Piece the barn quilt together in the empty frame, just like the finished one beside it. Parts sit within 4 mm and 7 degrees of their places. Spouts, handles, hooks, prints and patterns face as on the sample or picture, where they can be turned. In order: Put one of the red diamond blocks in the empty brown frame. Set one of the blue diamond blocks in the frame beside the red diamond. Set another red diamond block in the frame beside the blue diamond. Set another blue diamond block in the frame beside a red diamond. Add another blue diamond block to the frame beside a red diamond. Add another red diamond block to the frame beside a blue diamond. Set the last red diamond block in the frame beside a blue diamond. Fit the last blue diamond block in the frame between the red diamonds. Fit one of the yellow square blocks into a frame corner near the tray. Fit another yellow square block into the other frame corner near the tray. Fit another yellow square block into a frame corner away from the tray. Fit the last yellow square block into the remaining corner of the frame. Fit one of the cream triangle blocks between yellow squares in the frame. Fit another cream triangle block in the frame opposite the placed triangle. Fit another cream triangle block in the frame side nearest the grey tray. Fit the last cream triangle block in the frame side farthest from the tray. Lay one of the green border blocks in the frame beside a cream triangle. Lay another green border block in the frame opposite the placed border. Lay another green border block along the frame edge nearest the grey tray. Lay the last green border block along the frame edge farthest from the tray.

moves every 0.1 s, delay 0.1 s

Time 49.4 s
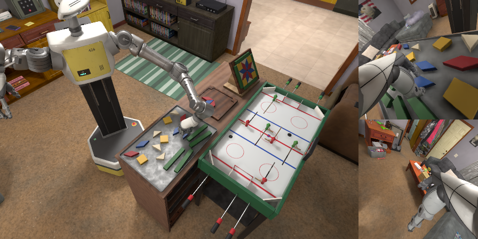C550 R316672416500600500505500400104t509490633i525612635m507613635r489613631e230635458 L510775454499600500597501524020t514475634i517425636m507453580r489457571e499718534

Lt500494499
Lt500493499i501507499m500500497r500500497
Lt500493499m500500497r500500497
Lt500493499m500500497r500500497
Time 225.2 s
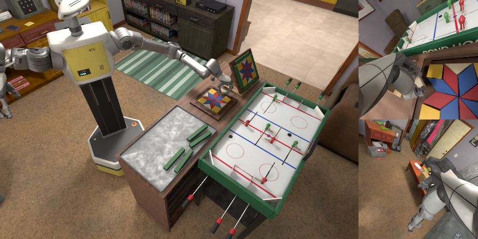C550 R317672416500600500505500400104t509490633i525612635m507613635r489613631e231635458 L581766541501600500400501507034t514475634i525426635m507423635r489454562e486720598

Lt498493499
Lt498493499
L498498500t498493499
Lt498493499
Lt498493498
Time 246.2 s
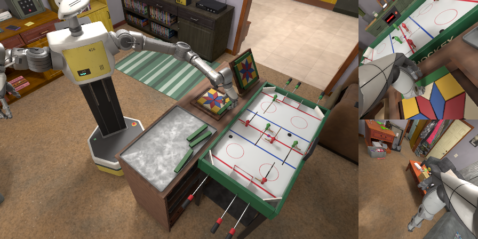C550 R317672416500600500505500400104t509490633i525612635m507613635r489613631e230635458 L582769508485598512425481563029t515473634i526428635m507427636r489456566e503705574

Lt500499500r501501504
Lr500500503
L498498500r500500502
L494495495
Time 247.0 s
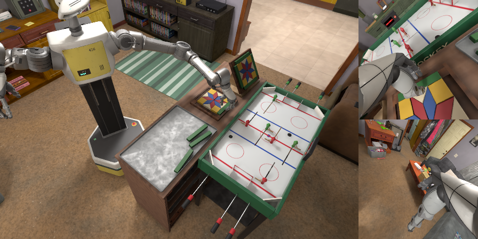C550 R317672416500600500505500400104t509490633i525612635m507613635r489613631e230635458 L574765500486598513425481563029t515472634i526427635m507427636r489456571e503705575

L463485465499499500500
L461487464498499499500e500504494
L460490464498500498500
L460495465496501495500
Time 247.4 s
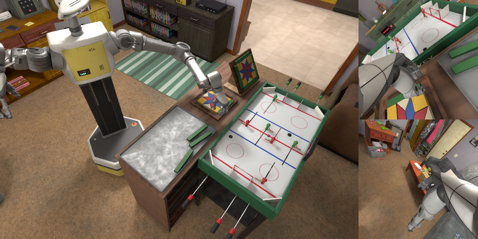C550 R317672416500600500505500400104t509490633i525612635m507613635r489613631e230635458 L559760485488599511424484562029t515472634i526427635m507426636r489456571e503707574

L460500465493502493500
L460505465493503493500
L461508465494504495500
L462510466496504496500
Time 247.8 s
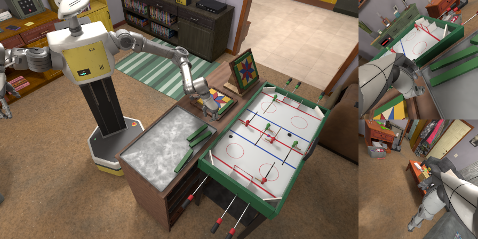C550 R317672416500600500505500400104t509490633i525612635m507613635r489613631e230635458 L543762470498600503425497566029t515472634i526427635m507426636r489456571e499717570

L466510469497504497500
L472510474497503498500
L478510481498503499500
L485509488
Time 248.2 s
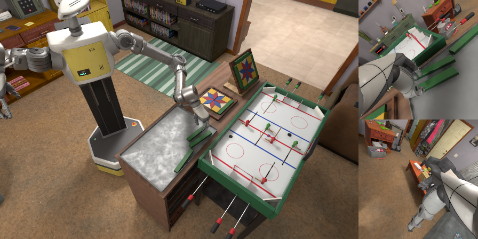C550 R316672415500600500505500400104t509490633i525612635m507613635r489613631e230635458 L531766458501600499428501570029t515472634i526427635m507426636r489456571e495725563

L492508494
L496505498
hold
hold
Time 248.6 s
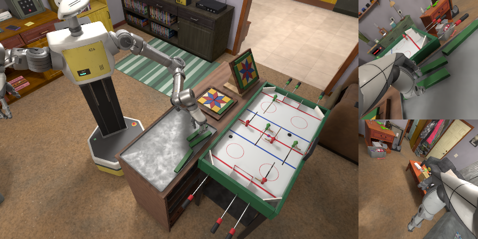C550 R316672416500600500505500400104t509490633i525612635m507613635r489613631e230635458 L529769456501600499429501570029t515472634i526427635m507426636r489456571e494727562

hold
hold
hold
L501499501
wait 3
L499504501t500502500i500498500m500498500
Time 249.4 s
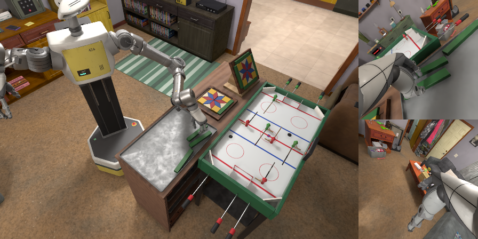C550 R316672416500600500505500400104t509490633i525612635m507613635r489613631e230635458 L529769456501600499429501570029t515472634i526427635m507426636r489456571e494726562

L499508501
L500511501
L500511501
L499509501
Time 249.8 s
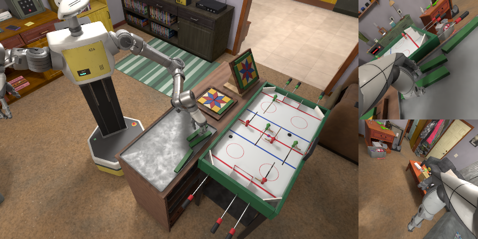C550 R316672416500600500505500400104t509490633i525612635m507613635r489613631e230635458 L529773456501600499429501570033t515474634i526425635m507425636r489456571e493728562

L499507501
hold
hold
hold
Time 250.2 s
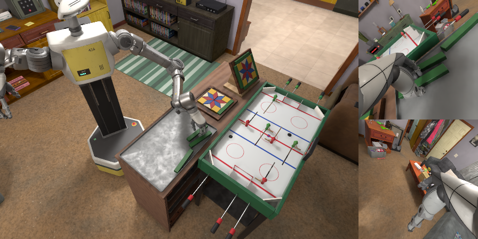C550 R316672416500600500505500400104t509490633i525612635m507613635r489613631e230635458 L529775456501600499429502570033t515474634i526425635m507425636r489456571e492729562

Lt500497500i500502500m500503500
Lt501494500i500505500m500506500
Li500505500
Lt501495500i500505500m500506500
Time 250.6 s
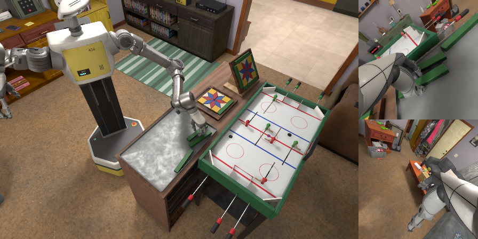C550 R316672416500600500505500400104t509490633i525612635m507613635r489613631e230635458 L529775456501600499429502570024t515469634i526429635m507429636r489456571e492729562

L500500500t500501500i500505500m500501500
Lt500497499i500501500m500502499
Lt501492498i499502499m500503498r500500497
Lt501491498
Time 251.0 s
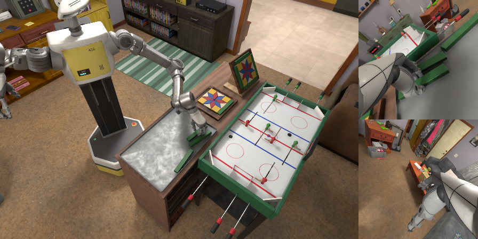C550 R316672416500600500505500400104t509490633i525612635m507613635r489613631e230635458 L529775456501600499429502570022t515469634i526431636m507431635r489456571e492729561

Lt501491498i500503499m500504499r500500497
Lt501492498r500500497
Lt500493498r500500497
Lt500493498r500500497
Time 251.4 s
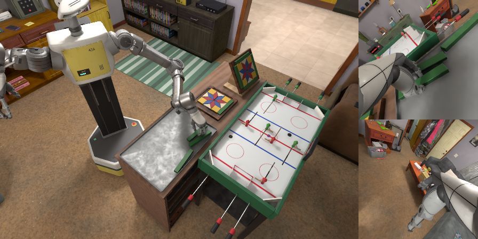C550 R316672416500600500505500400104t509490633i525612635m507613635r489613631e230635458 L529775456501600499429502570021t515469634i526431635m507430635r489456566e492729562

Lt500493498r500499497
L499499501
L500491502
L501482504t500493499r500499498
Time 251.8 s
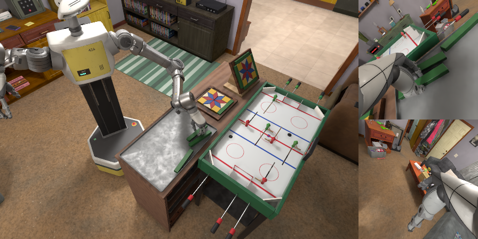C550 R317672415500600500505500400104t509490633i525612635m507613635r489613631e230635458 L529774456501600499429502570022t515469634i526431635m507430636r489455563e493729562

L502473511501498502500e511483507
L502470521503496503500
L504471533505497505500
L506474543506498506500
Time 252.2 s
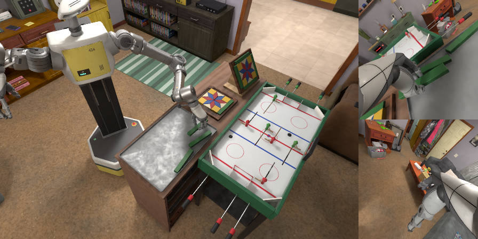C550 R316672415500600500505500400104t509490633i525612635m507613635r489613631e230635458 L530763464497600502426496567022t515469634i526431635m507430636r489455562e497721568

L508479549505501506500
L509485552504505505500
L511490553503508503500
L512493554502509501500
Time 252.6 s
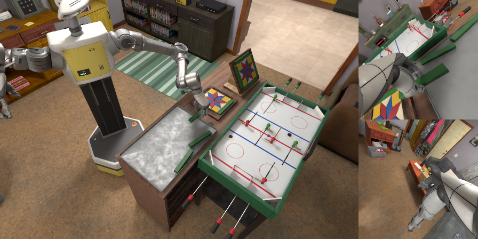C550 R317672416500600500505500400104t509490633i525612635m507613635r489613631e230635458 L533756486491599508431488571022t515469634i526431635m507430636r489455562e498708586

L512496554498509498500
L513498554494508495500
L512502554491505493500
L510505555490501492500
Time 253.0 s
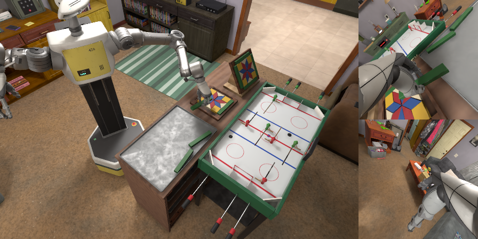C550 R317672416500600500505500400104t509490633i525612635m507613635r489613631e230635458 L539756508498600502439498579022t515469634i526431635m507430636r489455562e489700608

L507509555490496492500
L505511555491492492500
L503512552493490493500
L502513548494490494500
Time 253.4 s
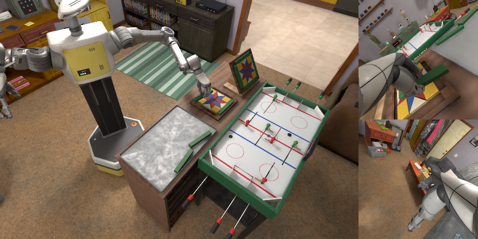C550 R317672416500600500505500400104t509490633i525612635m507613635r489613631e231635458 L542760530510599489433515572022t515469634i526431635m507430636r489455562e470707626

L501514539496491495500
L500514530497493496500
L500512519498495498500
L499510511
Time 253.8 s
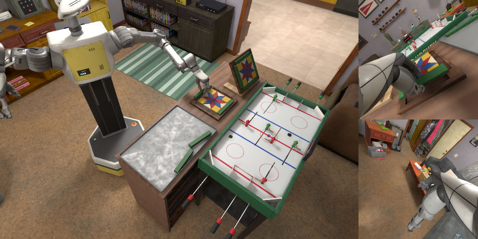C550 R317672416500600500505500400104t509490633i525612635m507613635r489613631e231635457 L543765543516598485427522564022t515469634i526431635m507430636r489455562e456715631

L499506504
hold
hold
hold
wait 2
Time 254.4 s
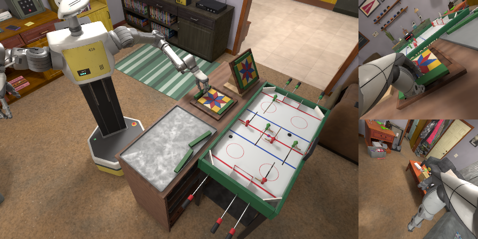C550 R317672416500600500505500400104t509490633i525612635m507613635r489613631e231635457 L542767544516598485426522564022t515469634i526431635m507430636r489455562e455716631

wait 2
L499501500500499500500
L499504500
L500506500
L500505500
L501502499
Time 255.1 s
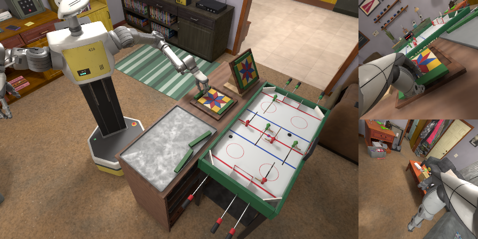C550 R317672416500600500505500400104t509490633i525612635m507613635r489613631e231635457 L543769544516598486426522563022t515469634i526431635m507430636r489455562e455718630

L501500499
L502499498
L502499498
L502500499
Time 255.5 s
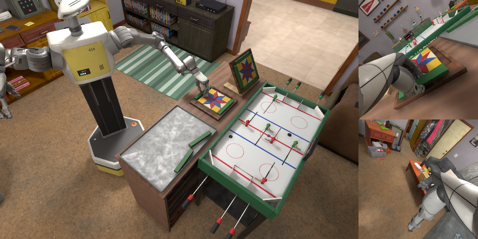C550 R317672416500600500505500400104t509490633i525612635m507613635r489613631e231635457 L543770543517598485426522563022t515469634i526431635m507431636r489455562e456718629

hold
L499500500
L499500500
L499500501
